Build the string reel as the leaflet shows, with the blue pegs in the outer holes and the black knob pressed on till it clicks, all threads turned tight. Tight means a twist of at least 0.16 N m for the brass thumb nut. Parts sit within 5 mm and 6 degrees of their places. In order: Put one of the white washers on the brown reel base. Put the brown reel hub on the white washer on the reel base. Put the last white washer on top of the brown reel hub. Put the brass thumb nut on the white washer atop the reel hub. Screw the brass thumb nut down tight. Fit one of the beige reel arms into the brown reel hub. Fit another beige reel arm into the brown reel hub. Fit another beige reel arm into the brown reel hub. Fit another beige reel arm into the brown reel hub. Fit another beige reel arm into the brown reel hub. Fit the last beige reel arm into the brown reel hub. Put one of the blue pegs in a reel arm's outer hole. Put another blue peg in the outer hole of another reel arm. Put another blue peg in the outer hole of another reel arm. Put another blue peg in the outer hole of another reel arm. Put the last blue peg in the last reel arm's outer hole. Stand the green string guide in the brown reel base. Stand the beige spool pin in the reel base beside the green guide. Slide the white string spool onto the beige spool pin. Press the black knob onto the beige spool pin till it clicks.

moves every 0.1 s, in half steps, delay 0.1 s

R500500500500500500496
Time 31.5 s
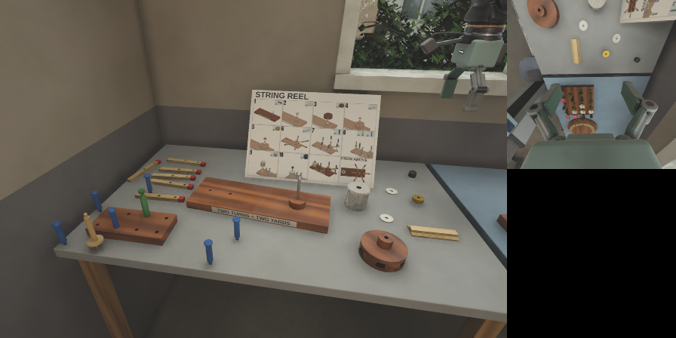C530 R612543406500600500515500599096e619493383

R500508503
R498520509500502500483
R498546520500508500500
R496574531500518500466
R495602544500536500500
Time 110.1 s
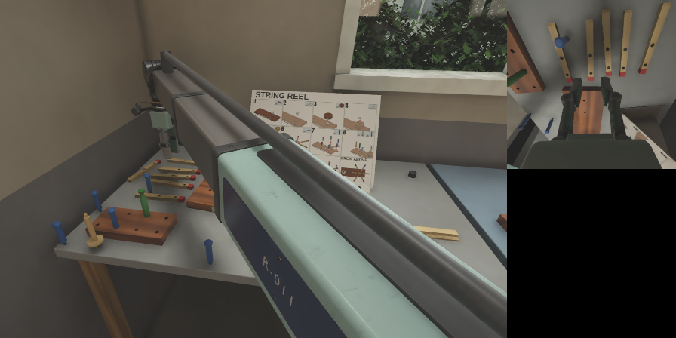C530 R435592444500600500524500597033e447536422

R492586500
R494560500
R496532499
R499514499
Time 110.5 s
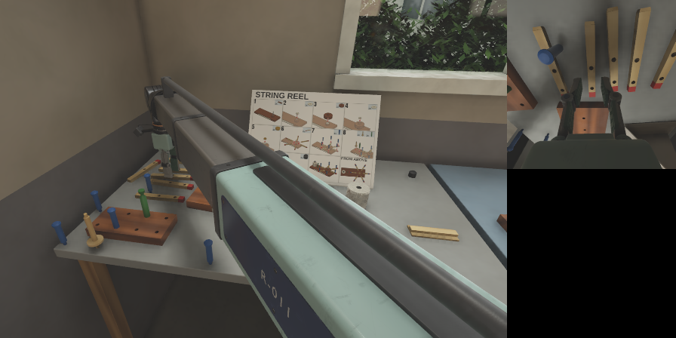C530 R434607444500600500524500597033e445550422

hold
hold
hold
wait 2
R501510501
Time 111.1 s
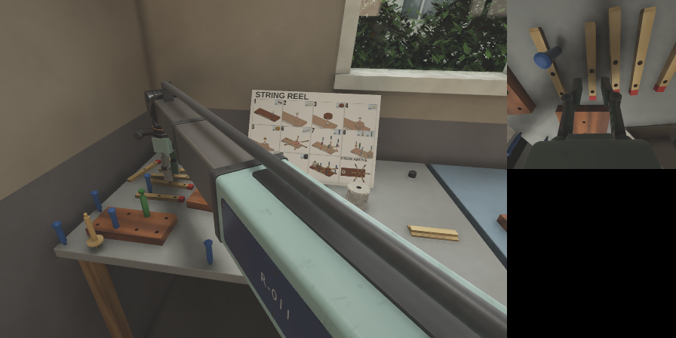C530 R433609444500600500524500597033e445551422

R501520501
R503534500
R503542500
R503540500
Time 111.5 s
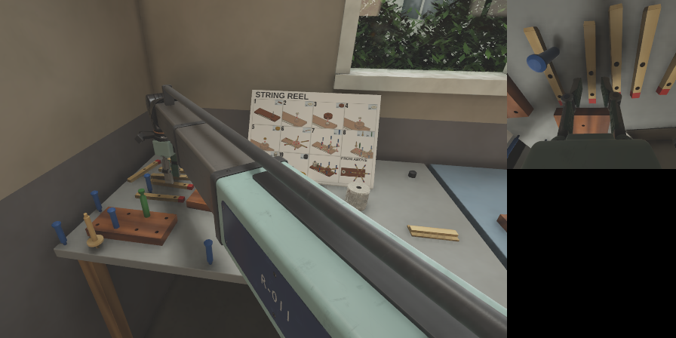C530 R434612444500600500524500597033e445553422

R501532501
hold
R500508500
hold
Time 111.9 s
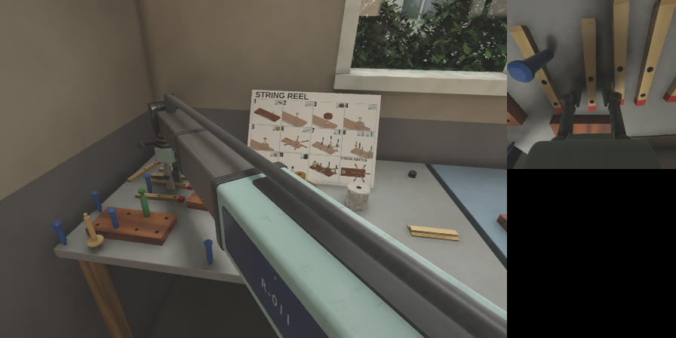C530 R434617444500600500524500597033e445559422

R500500500500502500475
hold
hold
hold
hold
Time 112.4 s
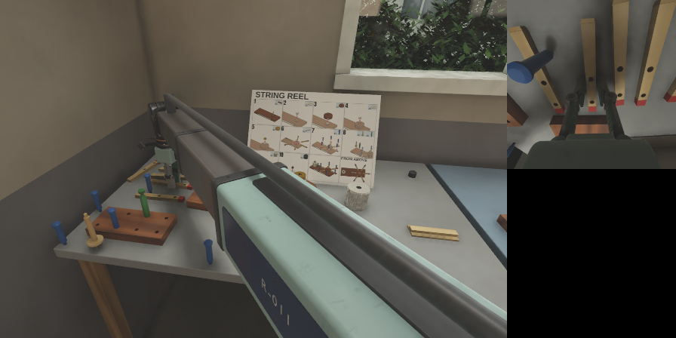C530 R434617444500600500525500597016e445559422

hold
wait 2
R500486500
R504466496
R516436482500508500500
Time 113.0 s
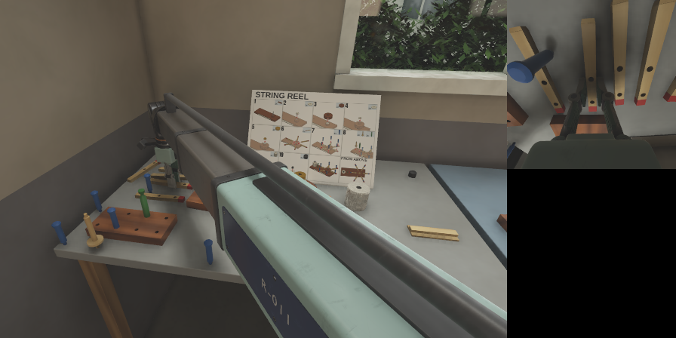C530 R434617444500600500525500597015e445558422

R535414464500520500500
R565414437500542500500
R591426412500564500500
R608446393500588500500
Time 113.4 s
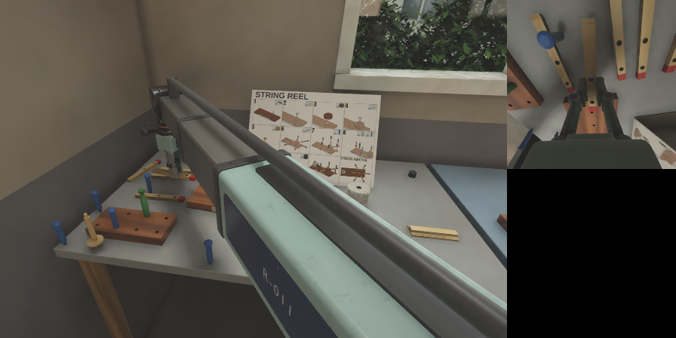C530 R440604438500600500538500592015e450548417

R616460384500604500500
R619472381500614500500
R618478380500616500500
R619480378500618500500
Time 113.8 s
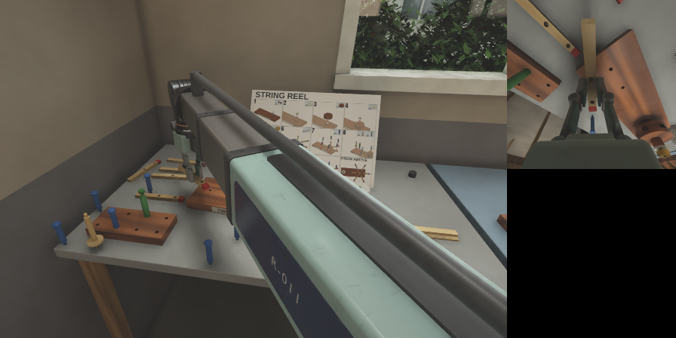C530 R461597417500600500586500550015e472541394

R619484378500618500500
R620486380499618499500
R622492381499616499500
R624502388499608499500
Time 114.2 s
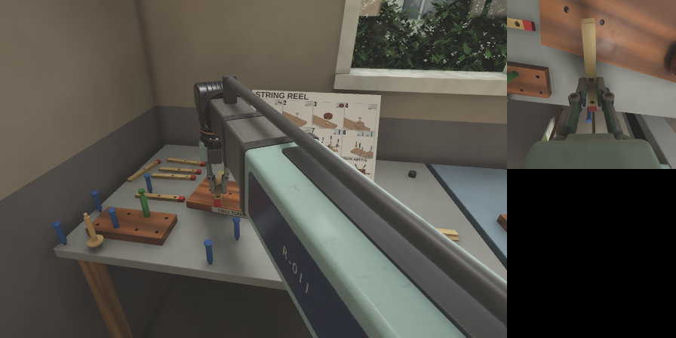C530 R478595400500600500600500495015e485539379

R624516397500594500500
R617534419500570500500
R602544441500546500500
R578544465500524500500
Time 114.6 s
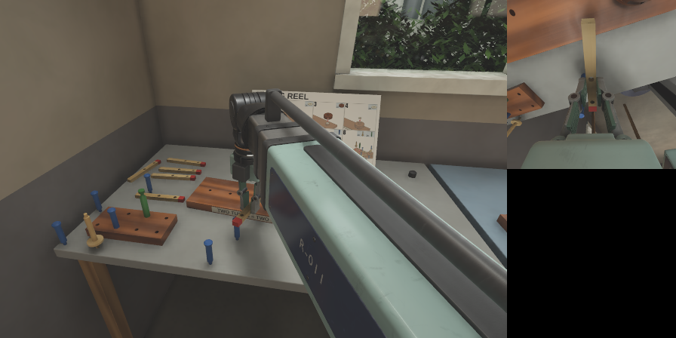C530 R498597384500600501585501447015e503541361

R553534481499512499500
R529520492
hold
hold
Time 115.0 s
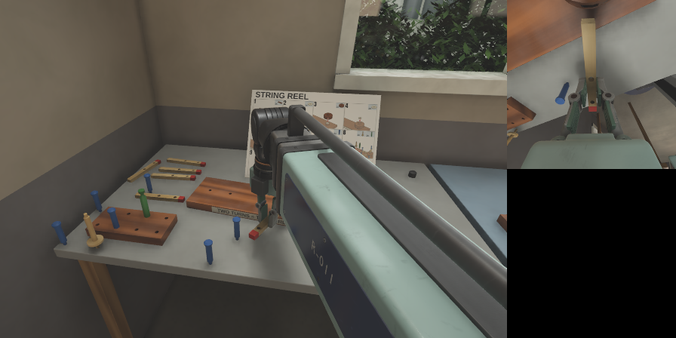C530 R507603380500600500581500441015e512546356

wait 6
R504498501500498500500
R507498501500496500500
R511498502500494500500
R512500505500494500500
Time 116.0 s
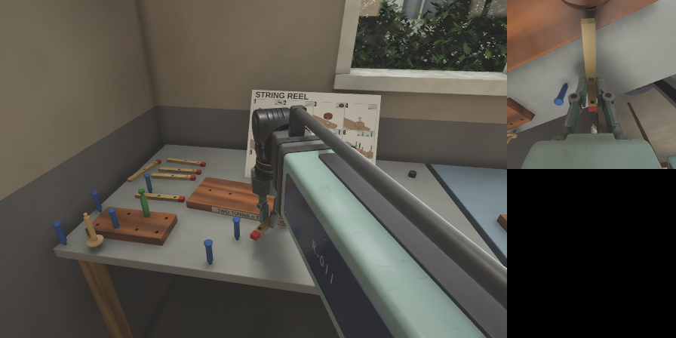C530 R508603380500600500581500441015e512546356

R510500509
R509500511
R508500512
R508500512
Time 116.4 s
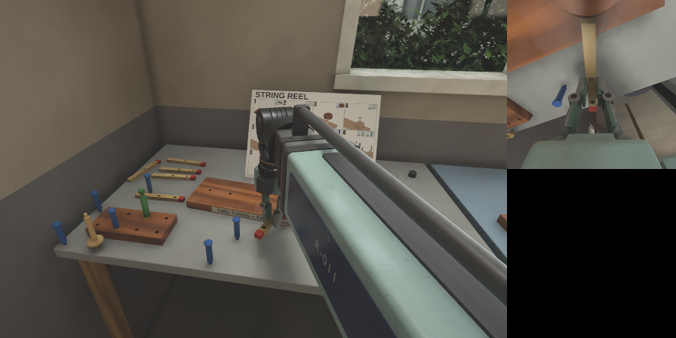C530 R509603382500600500582500443015e514546357

R508500512
R508500512
R508500512
R508500512500502500500
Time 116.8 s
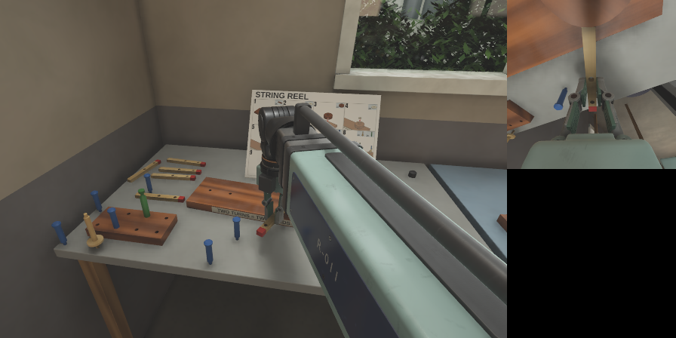C530 R511603384500600500583500444015e515546359

R508500512
R506500514
R506500514
R506500514500502500500
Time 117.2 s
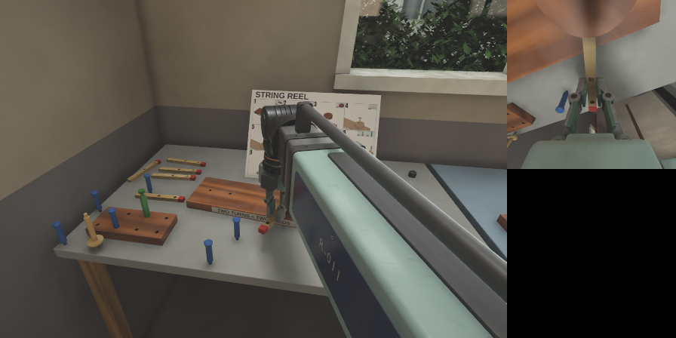C530 R512603386500600500582500443015e516546361

R508500512
R508500512
R509500511
hold
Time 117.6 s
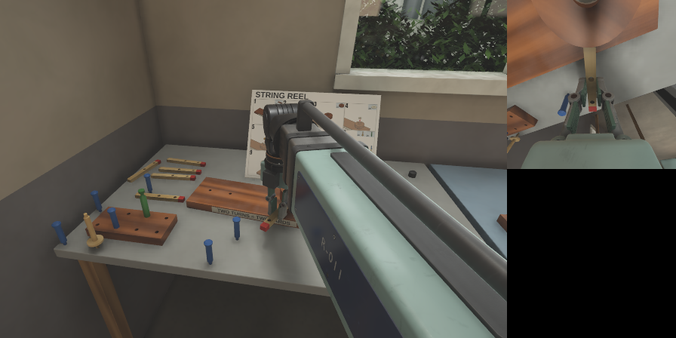C530 R513603388500600500582500442015e517546363

hold
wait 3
R500500503500500500512
hold
hold
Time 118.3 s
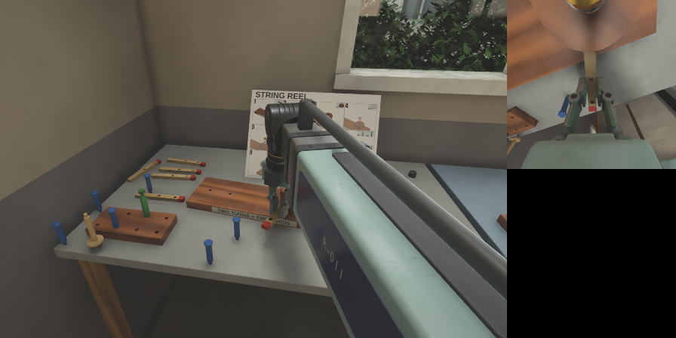C530 R514603389500600500582500442015e517546364

R500500500
R499496499
R499484499
R499466501
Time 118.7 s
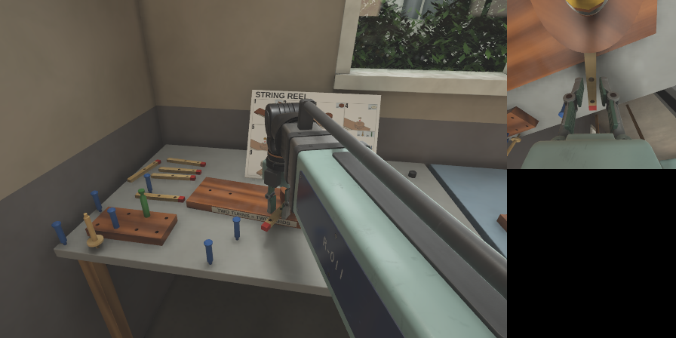C530 R514603389500600500582500442028e517546364

R495442506
R481428518500496500500
R452436543500488500500
R423458570500474500503
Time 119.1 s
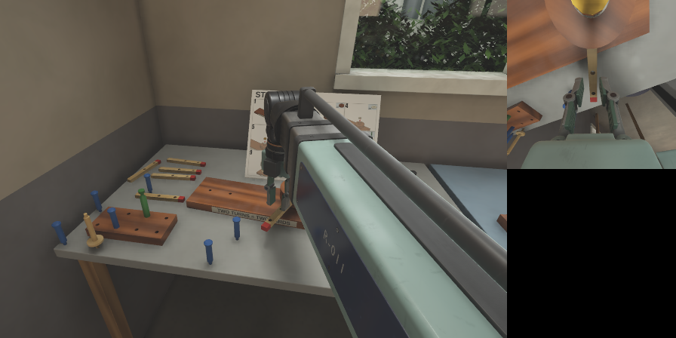C530 R513595390500600500582500442028e516539365

R397486593500454500500
R386506604500436500500
R380518608500418500500
R379526609501404501500
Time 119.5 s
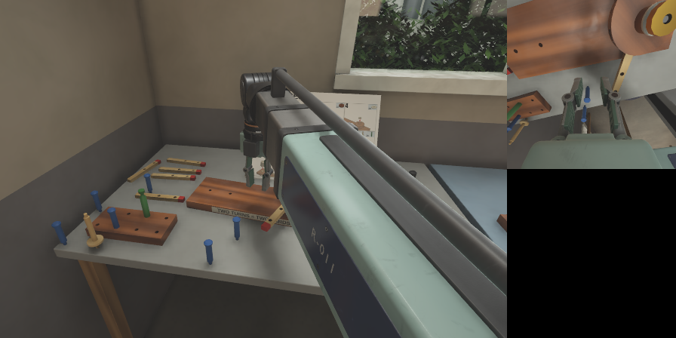C530 R499590402500600500592500461030e504535378

R379530609501398501500
R379532609501394501500
R379530609500394500500
R379532609500392500500
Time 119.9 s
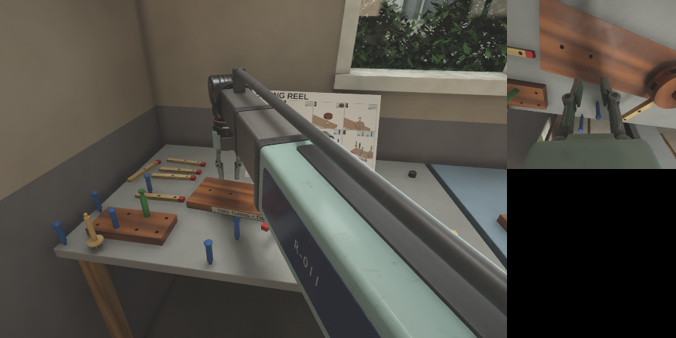C530 R479595420500600500599500514030e487539396

R381532610500394500500
R379532609500394500500
R381532610500394500500
R379532609501398501500
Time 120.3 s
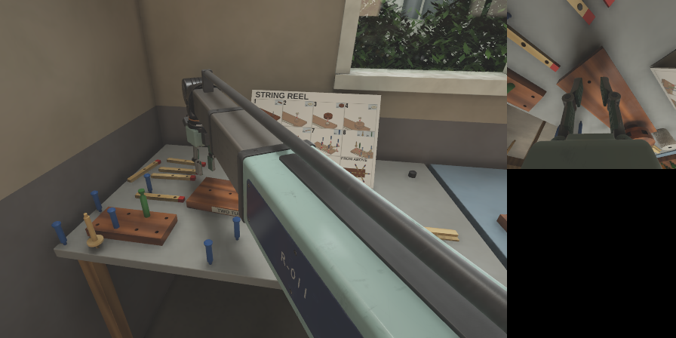C530 R460600438501600500574500568031e469543415

R382532609501410501500
R384530603501426501500
R397528593500448500500
R412524579500466500500
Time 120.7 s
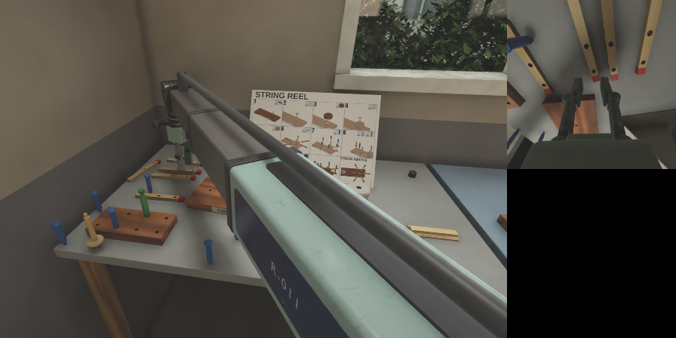C530 R440605456500600500530500595031e451548433

R435518560
R455512540
R477506522
hold
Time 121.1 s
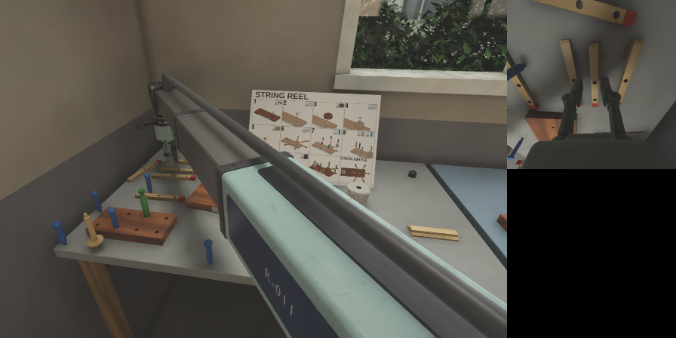C530 R427609467501600500515500599031e438551445

hold
hold
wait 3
R500510500
R500520500
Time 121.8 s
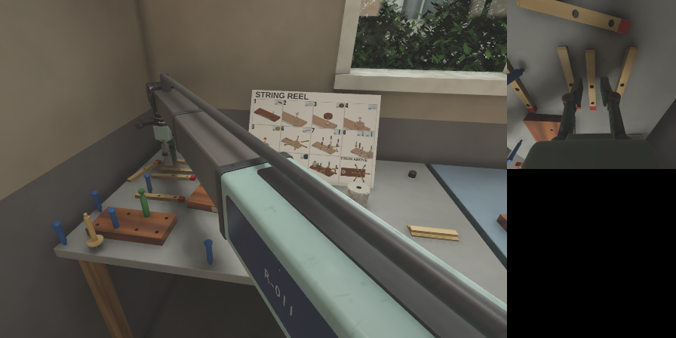C530 R427609468500600500515500599031e438551445

R500534500
R500542500
R500540500
R500532500
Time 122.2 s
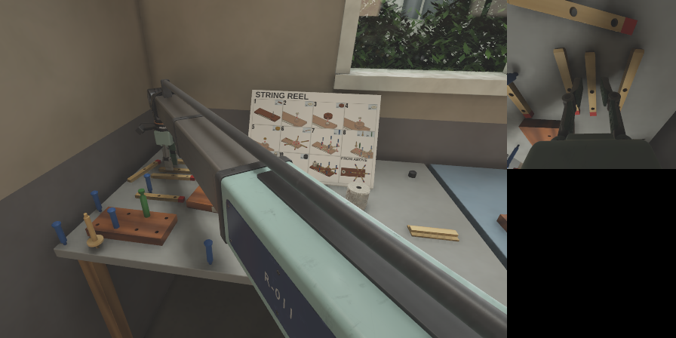C530 R427614468500600500515500599031e438555445

hold
hold
hold
R500502500500498500478
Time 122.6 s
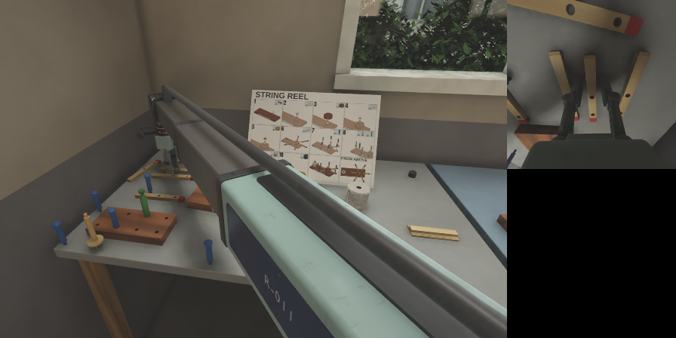C530 R427617468500600500515500599031e438559445

hold
hold
hold
hold
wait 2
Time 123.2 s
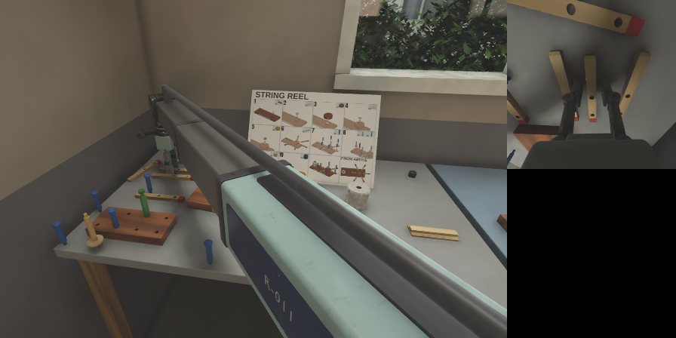C530 R427618468500600500514500599030e438559445

hold
hold
hold
R500482500
R504464498500504500500
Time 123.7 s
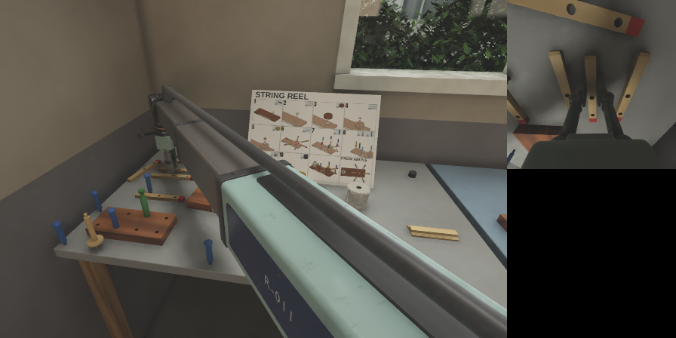C530 R427618468500600500514500599015e438559445

R526442489500514500500
R554432479500532500500
R586438468500566500500
R603452461499598501500
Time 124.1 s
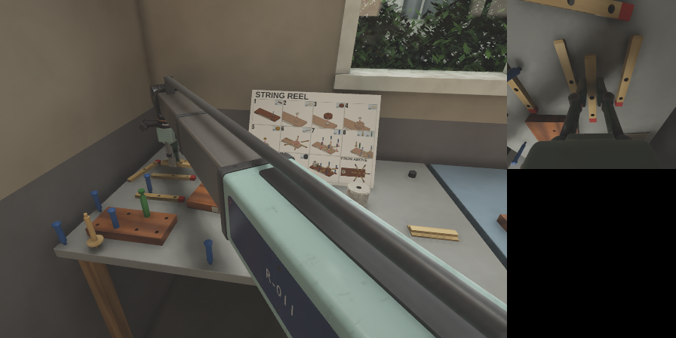C530 R431609466500600500524500597015e441552444

R604472460500622500500
R596482463500632500500
R588488466500636500500
R583492468500638500500
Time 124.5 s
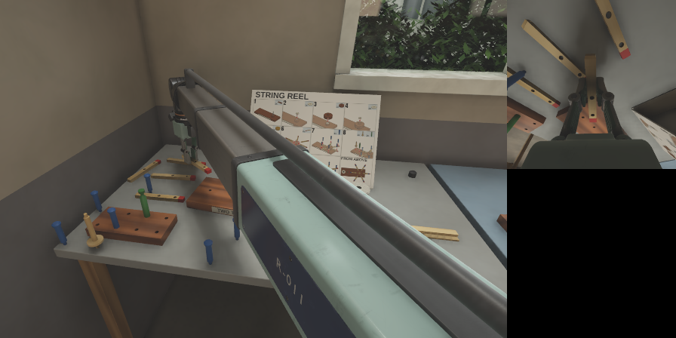C530 R448604460500600500578500562015e456547437

R582494469500640500500
R582496469499640499500
R582496469499640499500
R582496469500638500500
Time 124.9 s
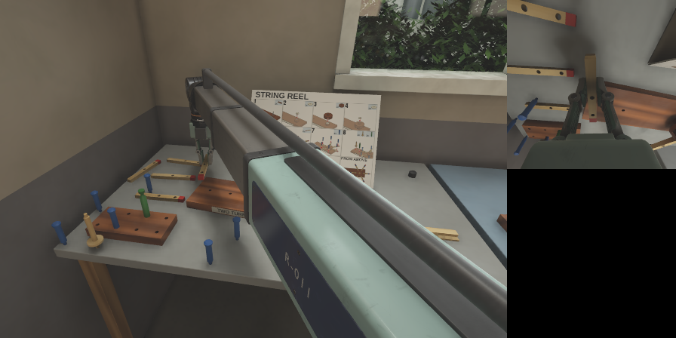C530 R461603455500600500599500489015e468546432

R582496469500638500500
R582496469500638500500
R582496469500640500500
R582496469500640500500
